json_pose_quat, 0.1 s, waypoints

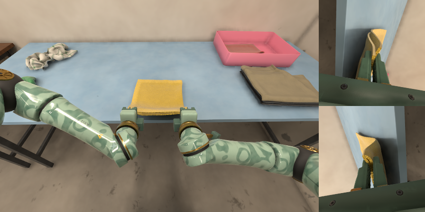R 499 -94 65, 90 -1 -44, -44 -1 -90, 7. L 504 100 63, 90 2 -43, 43 -1 90, 5. Base. Head 0 50. Camera 179 0 486, 64 0 -77, 0 -100 0
{"right": {"position": [0.499, -0.094, 0.065], "rotation": [0.370, -0.603, 0.596, -0.379], "gripper": 0.007}, "left": {"position": [0.504, 0.100, 0.063], "rotation": [0.369, 0.596, 0.600, 0.385], "gripper": 0.005}, "base": [0.000, 0.000, 0.000], "head": [-0.002, 0.872]}

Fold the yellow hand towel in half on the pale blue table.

{"right": {"position": [0.503, -0.094, 0.109], "rotation": [0.333, -0.622, 0.620, -0.344], "gripper": 0.006}, "left": {"position": [0.506, 0.100, 0.106], "rotation": [0.334, 0.617, 0.623, 0.345], "gripper": 0.000}, "head": [-0.002, 0.867]}
